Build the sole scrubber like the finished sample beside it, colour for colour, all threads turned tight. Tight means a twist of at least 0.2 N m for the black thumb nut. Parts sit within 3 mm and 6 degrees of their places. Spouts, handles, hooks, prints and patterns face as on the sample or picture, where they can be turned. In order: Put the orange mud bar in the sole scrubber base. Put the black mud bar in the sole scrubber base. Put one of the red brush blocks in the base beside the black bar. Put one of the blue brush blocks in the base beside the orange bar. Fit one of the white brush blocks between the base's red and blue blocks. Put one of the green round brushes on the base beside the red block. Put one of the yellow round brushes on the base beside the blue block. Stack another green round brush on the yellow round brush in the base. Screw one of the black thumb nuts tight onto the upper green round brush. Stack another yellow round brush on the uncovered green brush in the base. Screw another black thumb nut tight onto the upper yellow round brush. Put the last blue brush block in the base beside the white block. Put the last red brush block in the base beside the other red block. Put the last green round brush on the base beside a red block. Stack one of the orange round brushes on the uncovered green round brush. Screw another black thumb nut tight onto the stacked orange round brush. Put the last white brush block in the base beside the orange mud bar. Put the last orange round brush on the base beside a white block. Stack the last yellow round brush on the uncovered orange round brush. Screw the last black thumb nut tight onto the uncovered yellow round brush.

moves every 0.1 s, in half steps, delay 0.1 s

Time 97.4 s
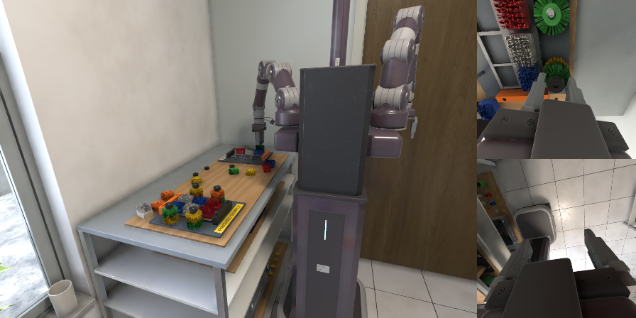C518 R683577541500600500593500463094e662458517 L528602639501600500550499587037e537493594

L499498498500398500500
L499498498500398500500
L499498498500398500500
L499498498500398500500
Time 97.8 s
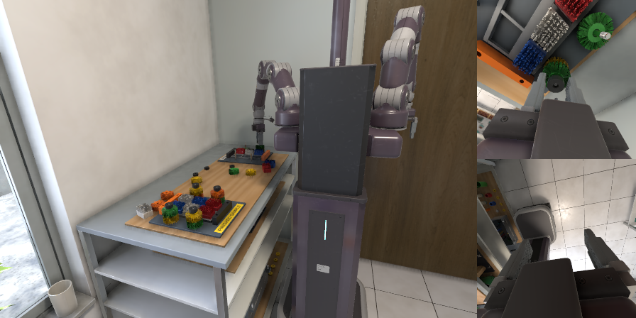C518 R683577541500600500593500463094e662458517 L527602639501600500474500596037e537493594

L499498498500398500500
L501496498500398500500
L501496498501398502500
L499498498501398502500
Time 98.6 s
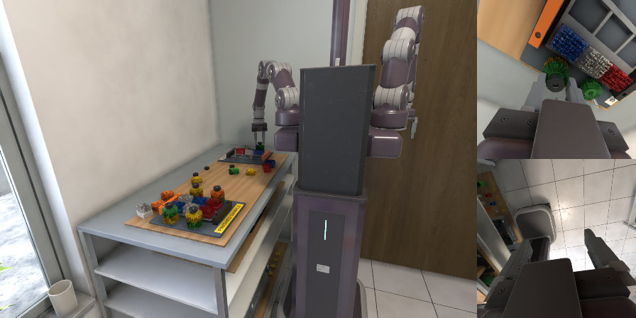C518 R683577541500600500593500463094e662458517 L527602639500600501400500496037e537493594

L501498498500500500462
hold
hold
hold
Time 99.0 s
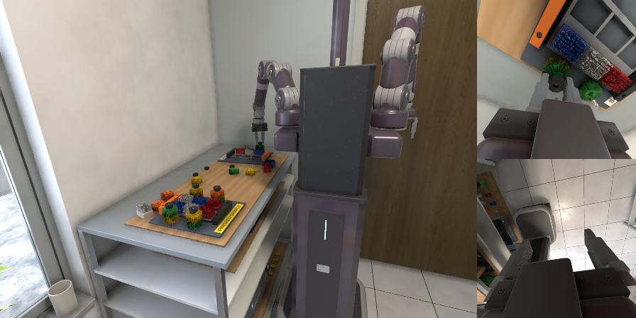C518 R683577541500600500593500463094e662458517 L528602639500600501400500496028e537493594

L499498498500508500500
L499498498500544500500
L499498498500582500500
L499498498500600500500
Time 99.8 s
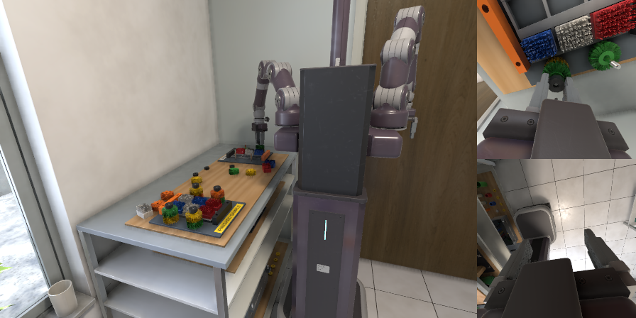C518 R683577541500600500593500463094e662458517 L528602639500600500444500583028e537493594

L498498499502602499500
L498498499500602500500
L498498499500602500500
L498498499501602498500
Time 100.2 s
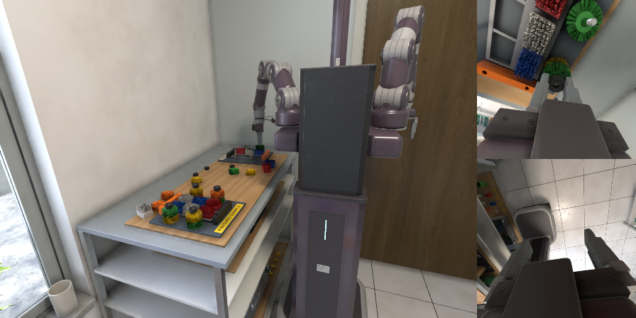C518 R684577541500600500593500463094e662458517 L528602639500600500519500598028e537493594

L498498499499602498500
L498498499500602500500
L498498499500602500500
L498498499499602498500
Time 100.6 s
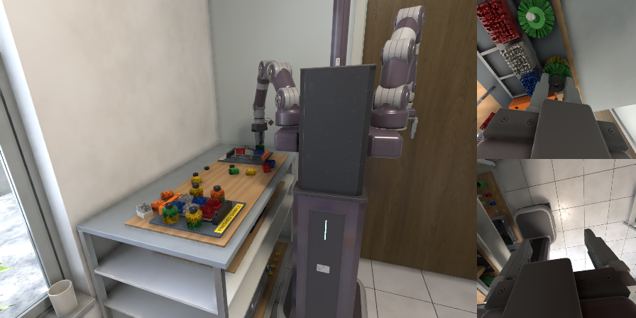C518 R684577541500600500593500463094e662458517 L528602639500600500583500556028e537493594

L498498499499602498500
L498498499499602498500
L498498499499604498500
L498498499499604498500
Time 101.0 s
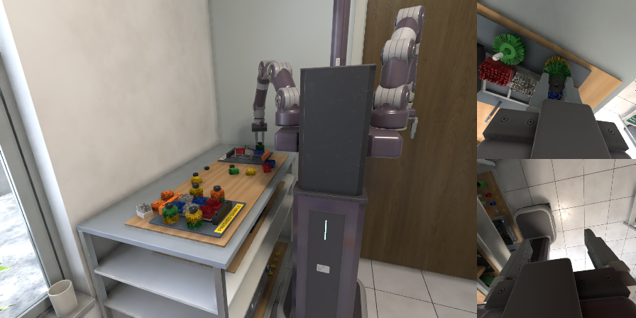C518 R684577541500600500593500463094e662458517 L528602639500600500598500481028e537493594

L499498498499602498500
L499498498499602498500
L499498498499602498500
L499498498499602498500
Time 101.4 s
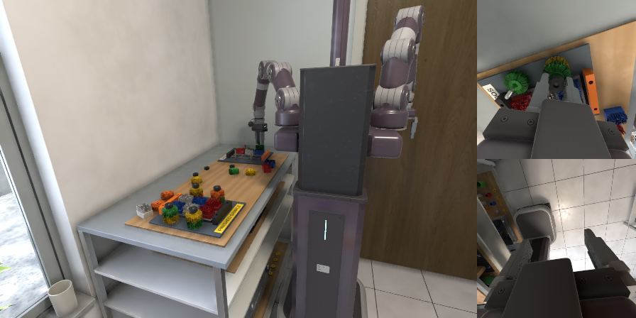C518 R683577541500600500593500463094e662458517 L527602639500600501555501417028e537493594

L499498498499602498500
L499498498500602500500
L499498498500602500500
L499498498500602500500
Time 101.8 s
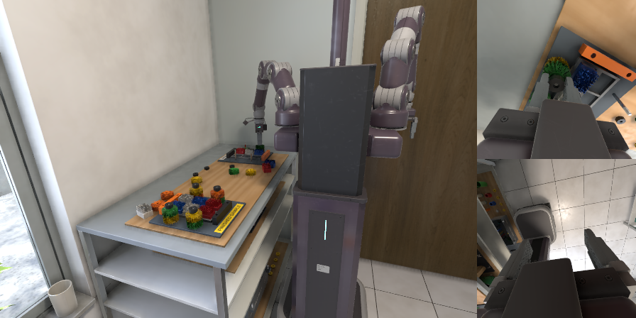C518 R683577541500600500593500463094e662458517 L527602639500600501480501402028e537493594

L499498498500602500500
L499498498500602500500
L499498498500596500500
L499498498500560500500
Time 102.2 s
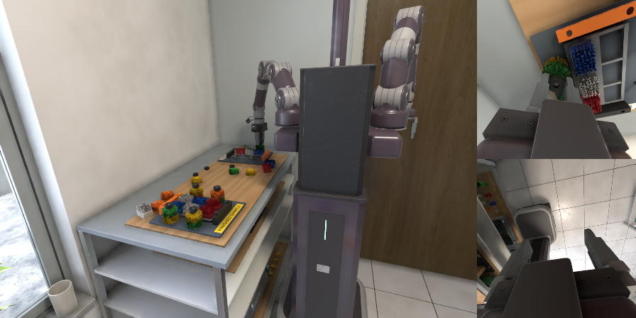C518 R683577541500600500593500463094e662458517 L527602639500600501417500444028e537493594

hold
L499498498500502500500
hold
L499498498500500500510
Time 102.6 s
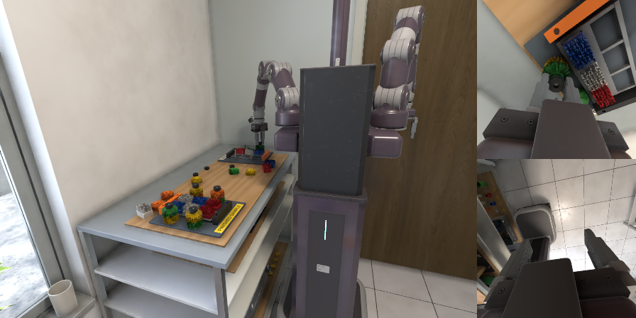C518 R683577541500600500593500463094e662458517 L528602639500600501409500459028e537493594

L499498498500500500509
L499498498500492500500
L499498498500456500500
L501498498500418500500
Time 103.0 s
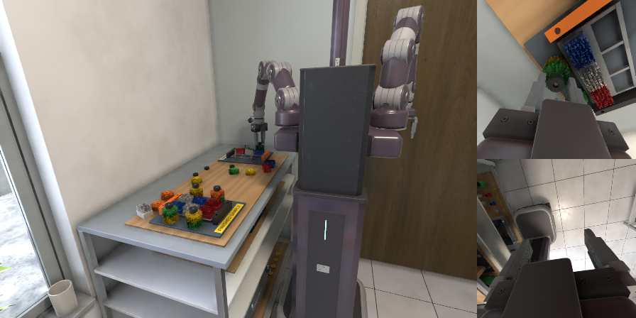C518 R683577541500600500593500463094e662458517 L527602639500600501412501453037e537493594

L501498498500402500500
L501498498500398500500
L499498498500398500500
L499498498498398501500
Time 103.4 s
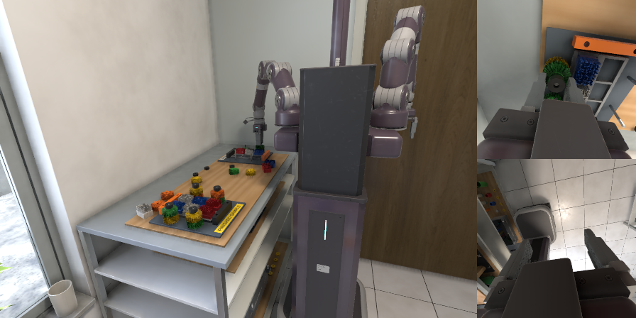C518 R683577541500600500593500463094e662458517 L527603639500600501468501405037e537493594

L499498498498398501500
L501498498500398500500
L501498498500398500500
L499498498500398500500
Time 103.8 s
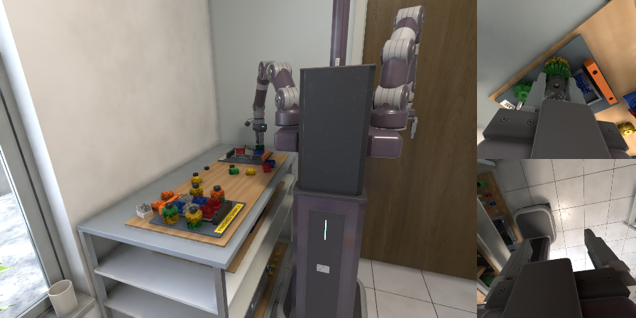C518 R683577541500600500593500463094e662458517 L527603639500600500544500410037e537493594

L499498498500398500500
L501498498500398500500
L501496498500398500500
L499496498500398500500
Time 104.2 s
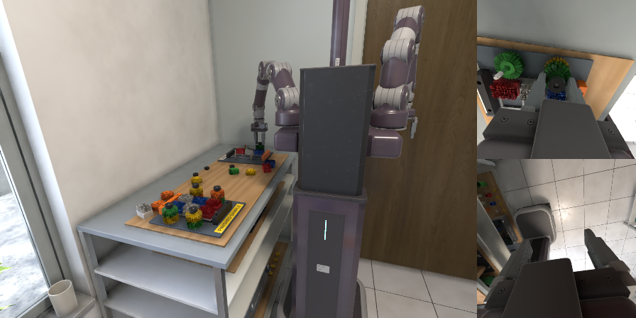C518 R683577541500600500593500463094e662458517 L527603639501600500595500468037e537493594

L499498498500398500500
L501498498500398500500
L501498498500400500500
L499498498500398500500
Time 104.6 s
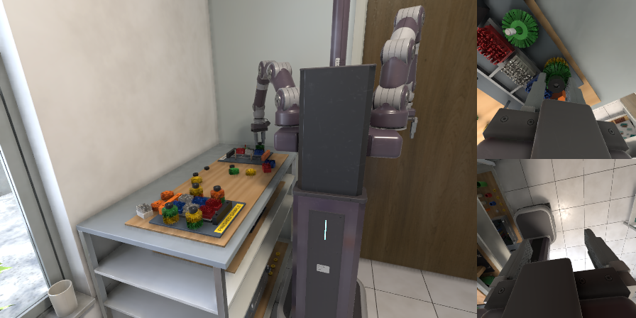C518 R683577541500600500593500463094e662458517 L527602639500600501590499544037e537493594

L499498498500398500500
L499498498500398500500
L501498498500398500500
L501498498500398500500
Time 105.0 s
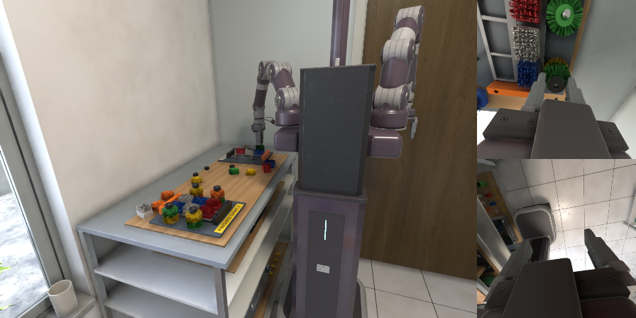C518 R683577541500600500593500463094e662458517 L527602639500600500532499595037e537493594

L501498498500398500500
L499498498500398500500
L499498498500398500500
L499498498500398500500
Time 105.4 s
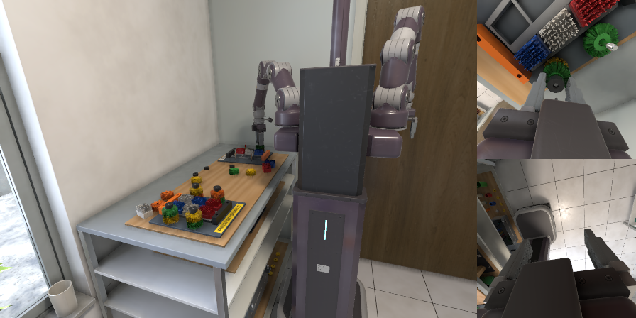C518 R683577541500600500593500463094e662458517 L527603639500600500456500590037e537493594

L499498498500398500500
L501498498500398500500
L501496498500398500500
L499496498501406502500
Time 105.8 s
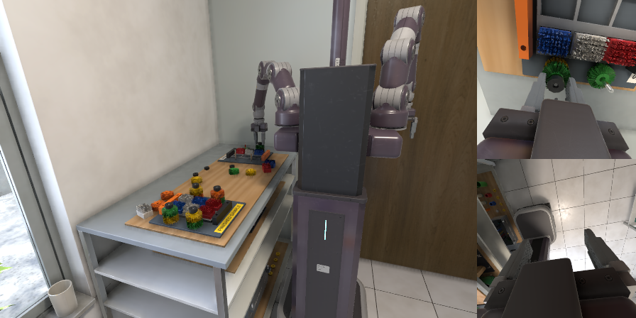C518 R683577541500600500593500463094e662458517 L527603639501600500405501532037e537493594

L499498498501442502500
hold
L501498498500498500500
L499498498500500500463
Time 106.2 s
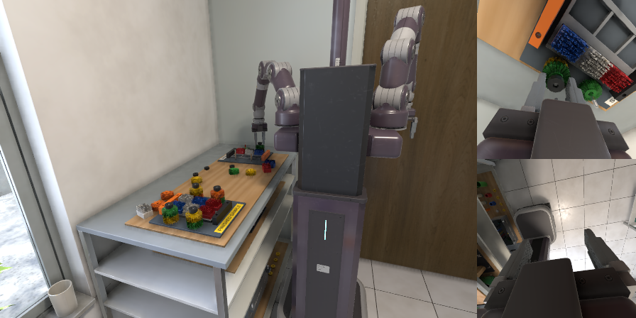C518 R683577541500600500593500463094e662458517 L527602639500600501400500497037e537493593

hold
L499498498
hold
L499498498500508500500
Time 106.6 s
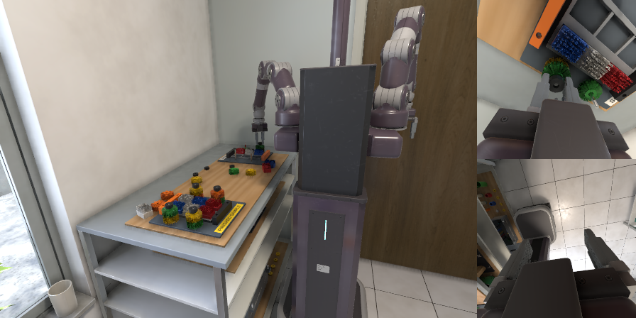C518 R683577541500600500593500463094e662458517 L528602639500600500400500497026e537493593

L499498498500544500500
L499498498500582500500
L499498498500598500500
Re499500498 L499498498502602499500e497496505
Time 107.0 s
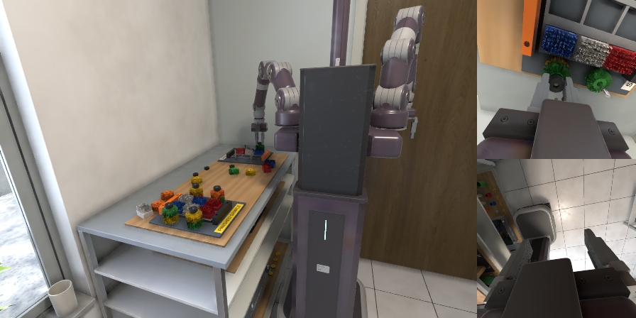C518 R683577541500600500593500463094e662458517 L528602639500600500408500538026e537493594

L499498498502602499500
L499498498500602500500
L499498498500602500500
L499498498499602498500
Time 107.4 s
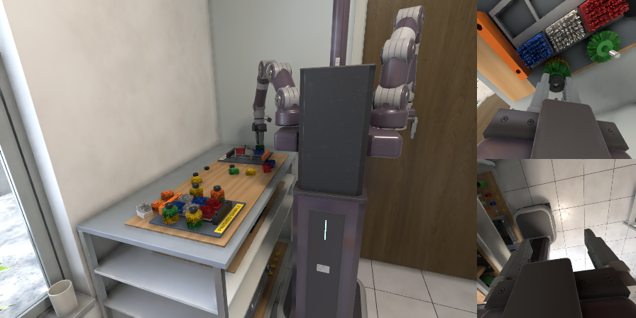C518 R683577541500600500593500463094e662458517 L528602639500600500462500592026e537493594

L499498498499602498500
L499498498499602498500
L499498498499602498500
L499498498499602498500
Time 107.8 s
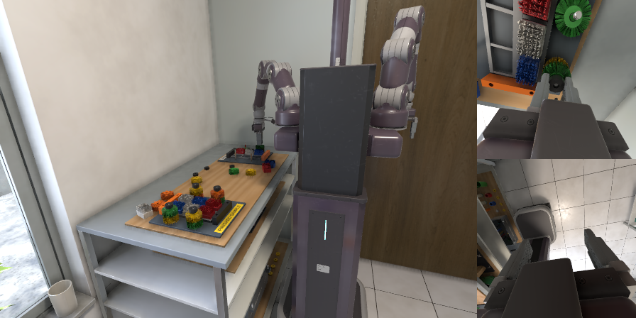C518 R683577541500600500593500463094e662458517 L528603639500600500538500592026e537493594

L499498498499602498500
L499498498499602498500
L499498498499602498500
L499498498499602498500
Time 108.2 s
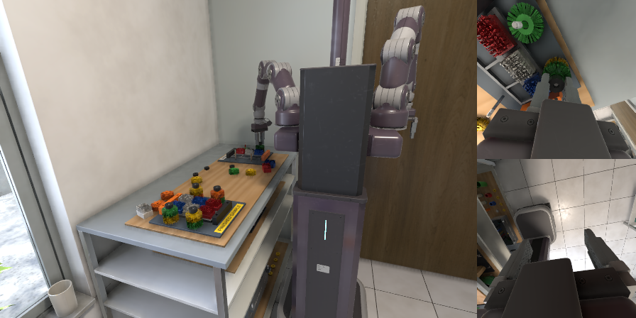C518 R683577541500600500593500463094e662458517 L528603639500600500592500538026e537493594

L499498498499604498500
L499498498499602498500
L499498498499602498500
L499498498499602498500
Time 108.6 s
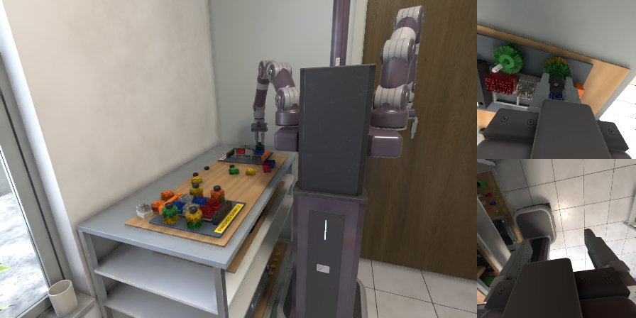C518 R683577541500600500593500463094e662458517 L528603639500600501592500461026e537493594

L499498498499602498500
L499498498499602498500
L499498498499602498500
L499498498500602500500
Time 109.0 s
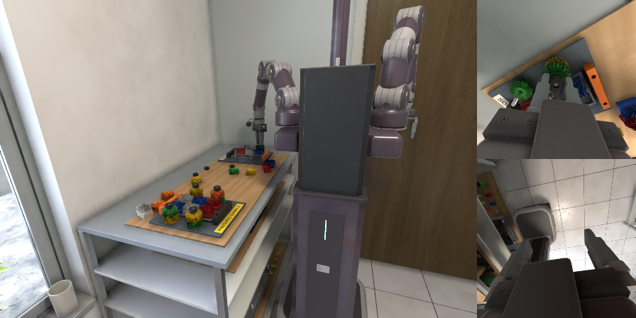C518 R683577541500600500593500463094e662458517 L528603639500600501538501407026e537493594

L499498498500602500500
L499498498500602500500
L499498498500602500500
L499500498500602500500
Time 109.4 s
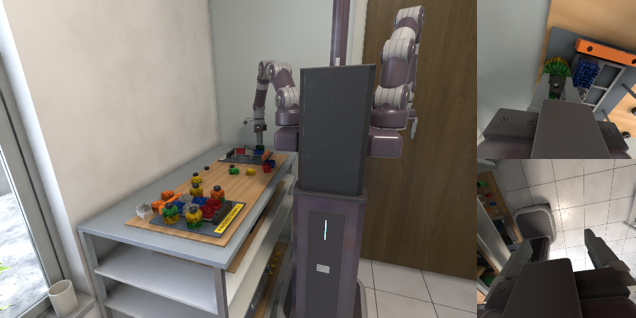C518 R683577541500600500593500463094e662458517 L528603639500600501461501408026e537493594

L499500498500602500500
L499500498500596500500
L499498498500560500500
hold
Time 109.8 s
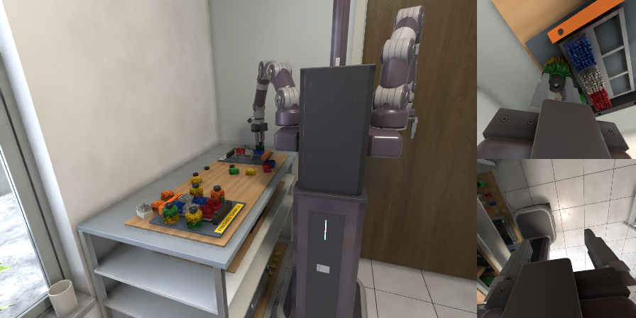C518 R683577541500600500593500463094e662458517 L528603639500600501410500456026e537493594

hold
hold
L499498498500500500511
hold
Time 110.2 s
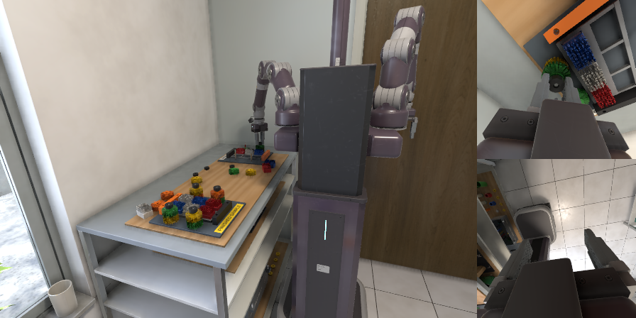C518 R683577541500600500593500463094e662458517 L528603639500600501408500460027e537493594

hold
hold
L499498498500476500500
L499498498500432500500
L499498498500402500500
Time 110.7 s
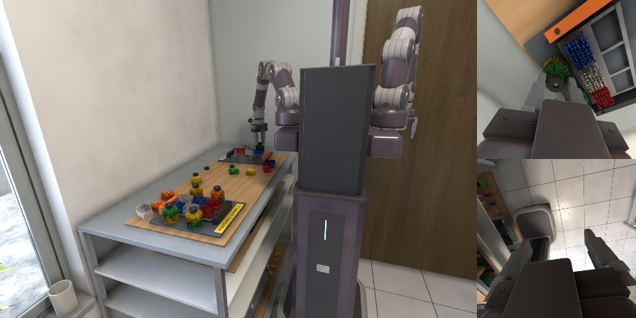C518 R683577541500600500593500463094e662458517 L527603639500600500412500453037e537493594

L501498498500394500500
L501498498500394500500
L501498498500394500500
L499498498498394501500
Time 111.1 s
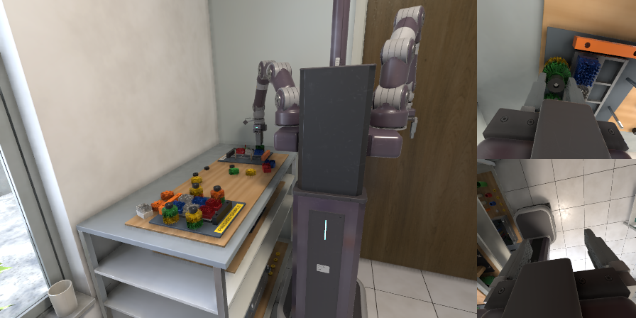C518 R683577541500600500593500463094e662458517 L527603639500600501470501405037e537493594

L499498498498394501500
L499498498500394500500
L501498498500394500500
L501498498500394500500
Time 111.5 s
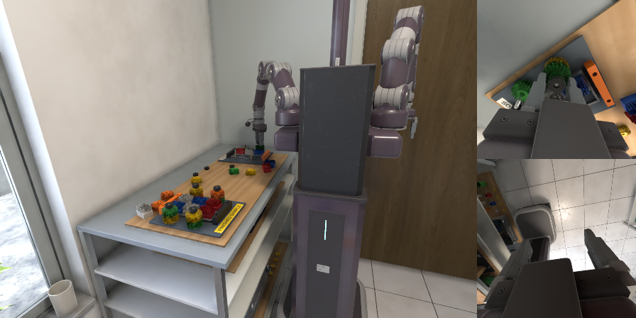C518 R683577541500600500593500463094e662458517 L527603639500600500549500413037e537493594

L501498498500394500500
L499496498500394500500
L499496498500394500500
L499498498500392500500
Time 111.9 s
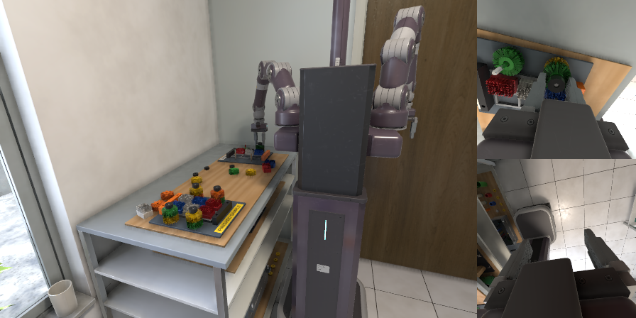C518 R683577541500600500593500463094e662458517 L527603639500600500597500476037e537493594

L501498498500392500500
L501498498500394500500
L499498498500394500500
L499498498500394500500
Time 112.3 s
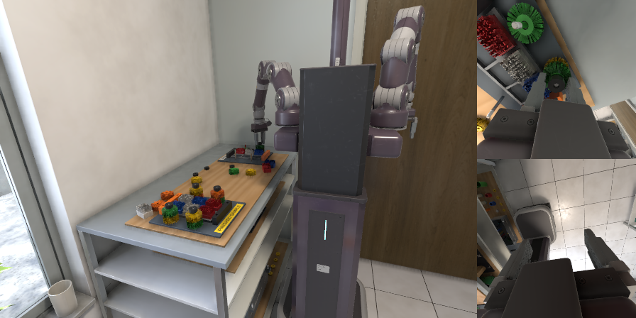C518 R683577541500600500593500463094e662458517 L527603639500600501583499555037e537493594

L499498498500394500500
L501498498500394500500
L501498498500394500500
L499498498500394500500
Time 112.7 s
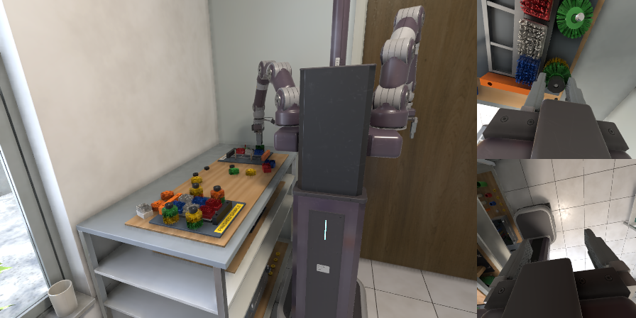C518 R683577541500600500593500463094e662458517 L527603639500600500517500599037e537493594

L499498498500394500500
L501496498500394500500
L501496498500394500500
L499498498500394500500
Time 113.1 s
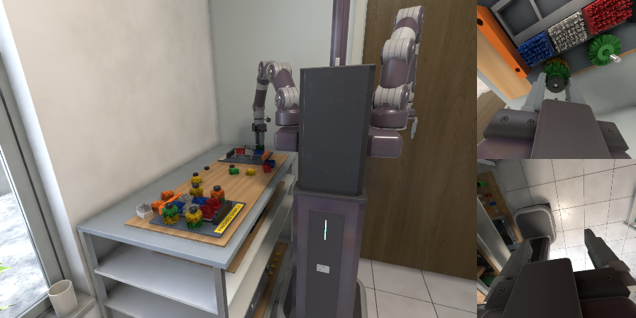C518 R683577541500600500593500463094e662458517 L527603639500600500439500579037e537493594

L499498498500394500500
L499498498501418502500
L499498498501462502500
L501498498500490500500
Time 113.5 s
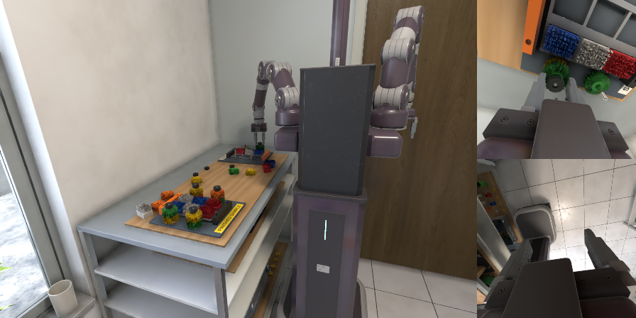C518 R683577541500600500593500463094e662458517 L527603639500600500402500517037e537493594

hold
L499498498500502500463
hold
hold
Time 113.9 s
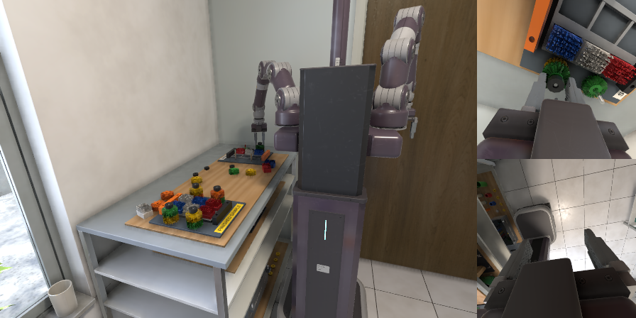C518 R683577541500600500593500463094e662458517 L528603639500600500401500513028e537493594

hold
L499498498500524500500
L499498498502568499500
L499498498502598499500
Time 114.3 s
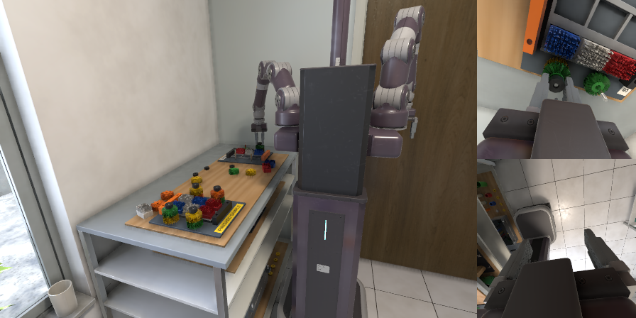C518 R683577541500600500593500463094e662458517 L527603639500600500404500528028e537493594

L499498498502606499500
L499498498502606499500
L499498498502606499500
L499498498502606499500
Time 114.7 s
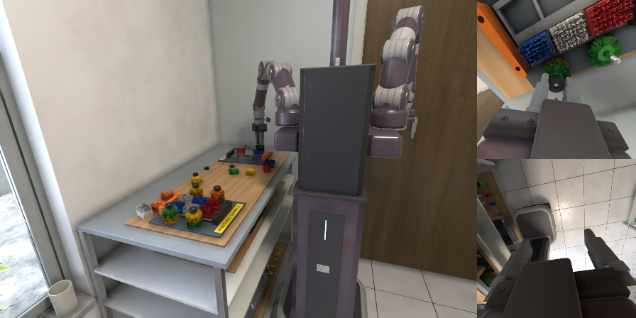C518 R683577541500600500593500463094e662458517 L527603639500600500454500589028e537493594

L499498498501606498500
L499498498501606498500
L499498498501606498500
L499498498501606498500
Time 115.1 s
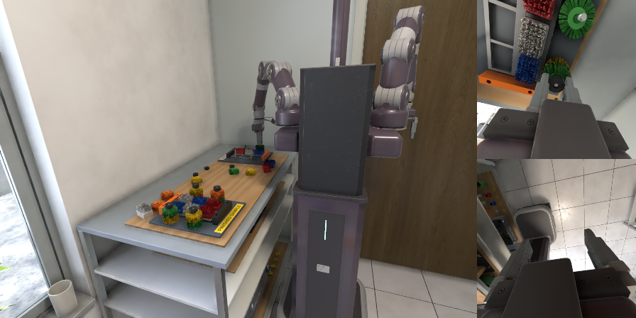C518 R683577541500600500593500463094e662458517 L527603639500600500533500594028e537493594

L499498498501606498500
L499498498501608498500
L499498498501608498500
L499498498501606498500
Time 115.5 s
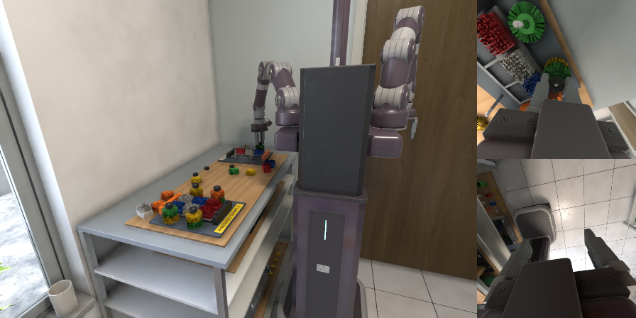C518 R684577541500600500593500463094e662458517 L527603639500600500592500540028e537493594

L499498498501606498500
L499498498499606498500
L499498498499606498500
L499498498499606498500
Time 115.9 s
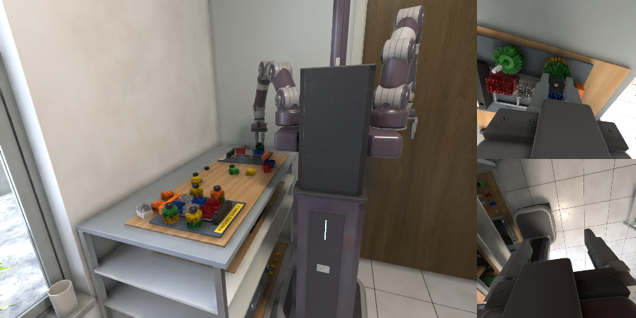C518 R683577541500600500593500463094e662458517 L528603639499600500592501460028e537493594

L498500499499606498500
L498500499499608498500
L498500499499608498500
L498500499499606498500
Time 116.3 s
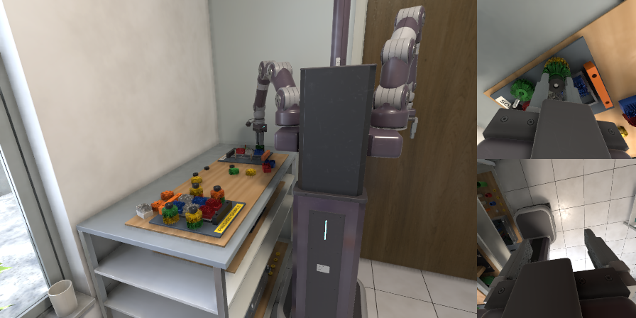C518 R684577541500600500593500463094e662458517 L528603639500600501533501406028e537493594

L498500499498606499500
L498500499498606499500
L498500499498606501500
L498500499498582501500
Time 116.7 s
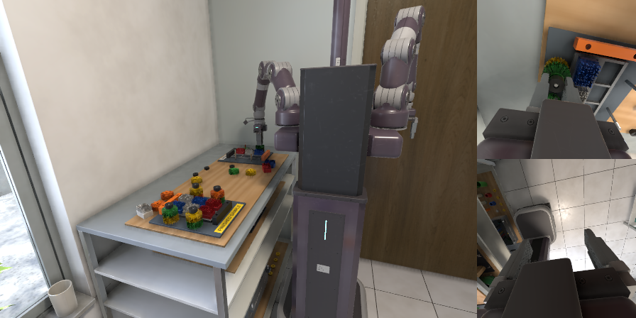C518 R684577541500600500593500463094e662458517 L528603639500600501454501411028e537493594

L498500499498538501500
L498500499498510501500
hold
hold
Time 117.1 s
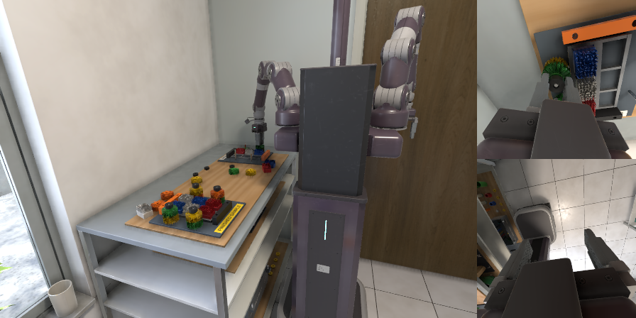C518 R684577541500600500593500463094e662458517 L528603639500600501431501427028e537493594

L498498499498534501500
L498498499498562501500
L499498498498544501500
L499498498498516501500
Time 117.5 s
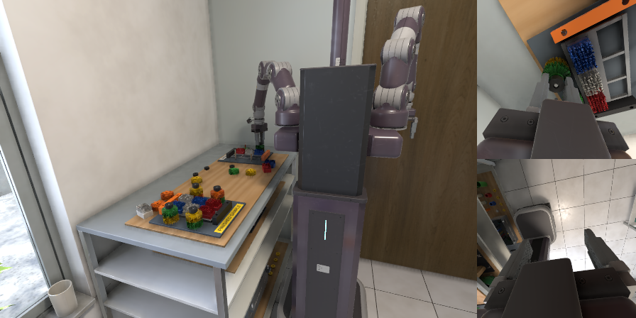C518 R683577541500600500593500463094e662458517 L528603639501600501414501449028e537493593

hold
hold
L498498499498498501510
hold
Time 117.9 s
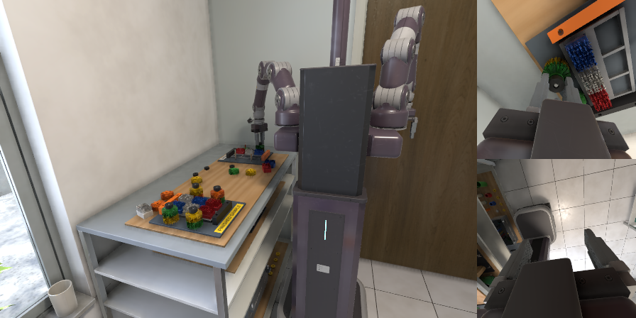C518 R683577541500600500593500463094e662458517 L528603639501600501412501452028e537493593

L499498498499500502500
hold
L501498496500492500500
L499498498500456500500
